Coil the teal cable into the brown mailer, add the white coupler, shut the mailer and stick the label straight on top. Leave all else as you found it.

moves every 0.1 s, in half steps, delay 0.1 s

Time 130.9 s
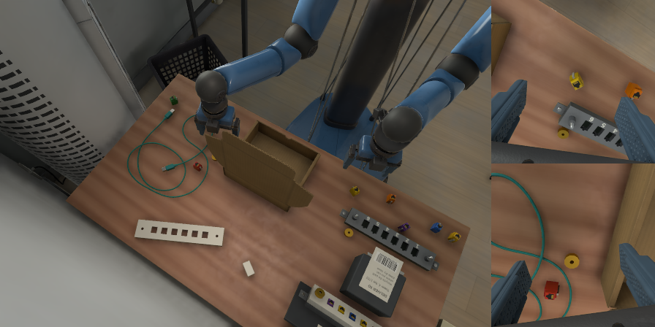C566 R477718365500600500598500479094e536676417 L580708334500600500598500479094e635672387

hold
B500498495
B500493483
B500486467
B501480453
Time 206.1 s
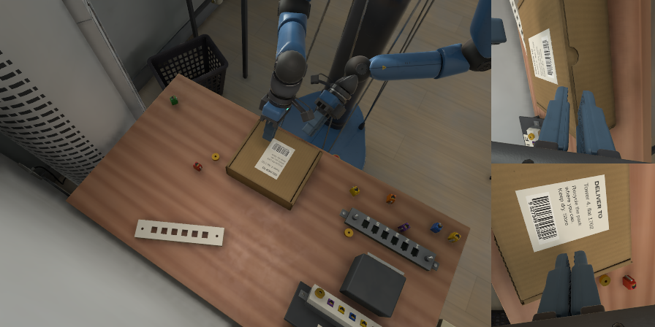C566 R510706360480592467453461421020e533679454 L548718366442555441554581522028e661672409

R453456516483500509540 L546468464500520479532
R458462513486500509500 L544472464502518477500
R473478508 L542472465502518477500
L544472464500520479500
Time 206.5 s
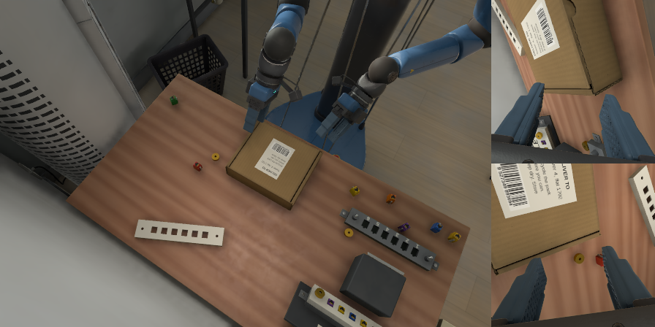C566 R502698363475587458456451425060e533680459 L558711358444566450569571515060e661669426

L538474467501520482500
L523484481501512487500
hold
hold
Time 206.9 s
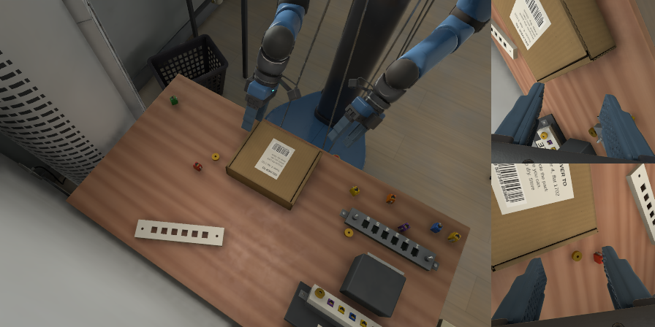C566 R502698363475587458456451425060e533680459 L564707354446571455577564508060e654670434

hold
hold
hold
hold
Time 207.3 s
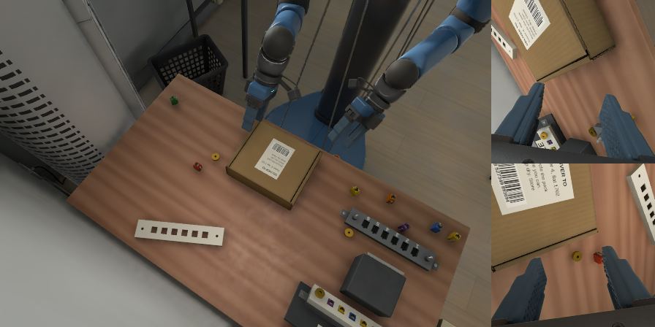C566 R502698363475587458456451425060e533680459 L564707354446571455577564508060e654670434

hold
hold
hold
hold
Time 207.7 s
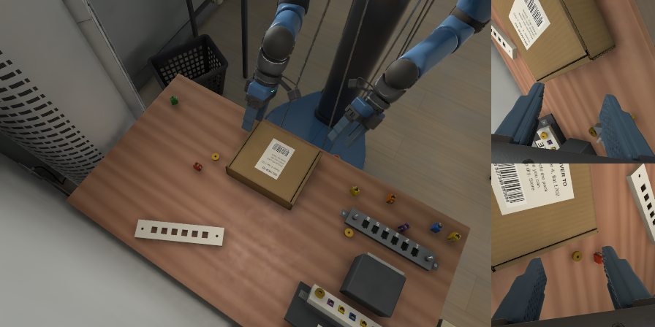C566 R502698363475587458456451425060e533680459 L564707354446571455577564508060e654670434

done
